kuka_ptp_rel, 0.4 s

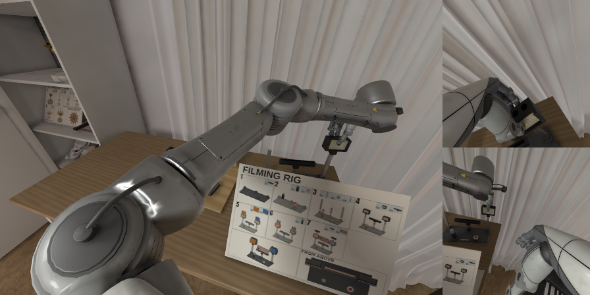R joints 70 57 -33 94 -101 83 -140, 648 -146 321, -10 28 -96, 98 21 -4, 104, tips 9 -10 133, 25 112 135, 7 113 135, -11 113 131. L joints 99 29 -97 53 75 -75 87, 883 174 233, 0 1 -100, -77 -64 -1, 28, tips 15 -28 134, 26 -72 135, 6 -72 135, -12 -47 60. Torso joints 667. Base. Head 46 33. Camera 124 69 586, 58 61 -55, 72 -69 0

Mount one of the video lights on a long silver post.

L: PTP_REL {A1 -0.09, A2 0.07, A3 0.00, A4 0.14, A5 -0.09, A6 0.06, A7 0.12}
L: GRIP(12.8)
